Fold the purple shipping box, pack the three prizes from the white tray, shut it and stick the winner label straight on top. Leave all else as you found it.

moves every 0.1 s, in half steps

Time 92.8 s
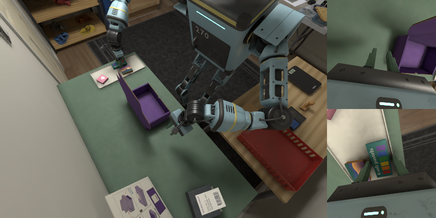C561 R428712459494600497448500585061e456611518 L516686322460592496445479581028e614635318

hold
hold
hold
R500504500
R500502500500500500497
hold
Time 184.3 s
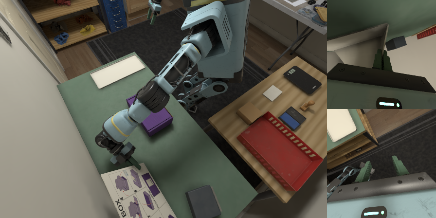C561 R481673528469594486460500592060e554616589 L480698277571543444570450550003e495626334

L503498499
L502498501
hold
L500500500500498500540
L500500500500498500540
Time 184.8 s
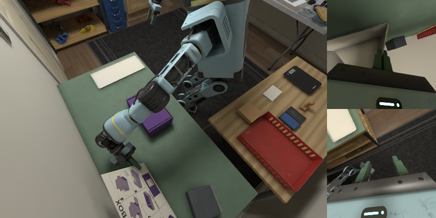C561 R481673528469594486460500592060e554616589 L480698277571543444570450550010e496626333

L499500502500500500535
hold
hold
hold
hold
L483490512
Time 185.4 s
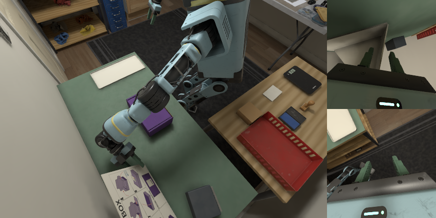C561 R481673528469594486460500592060e554616589 L480698277571543444570450550045e496626334

L465478528
L455472537
L455470537498500499515
L456466539498512499500
L453460545500528500500
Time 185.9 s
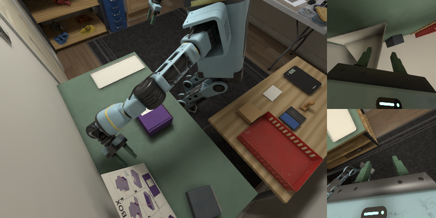C561 R481673528469594486460500592060e554616589 L469690286569543441572450548060e492623335

L452454548500540500500
L450452552500544500500
L449450554500546500500
L449450554500546500500
L448450556500548500500
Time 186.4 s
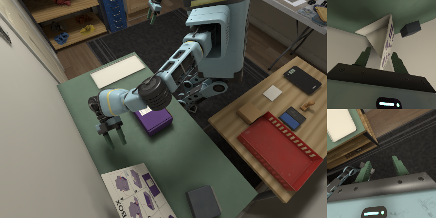C561 R481673528469594486460500592060e554616589 L455677300540544419585450515060e498613329

L448450556500548500500
L448448556498546499500
L447448553498546499500
L462464540500534500500
L484484517
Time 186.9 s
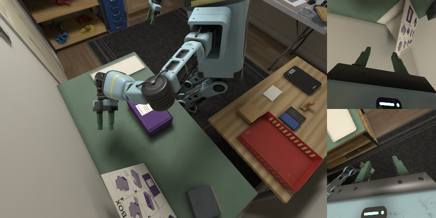C561 R481673528469594486460500592060e554616589 L442664314504543410584450479060e500610327

hold
L501502498500500500500
hold
hold
L500500500
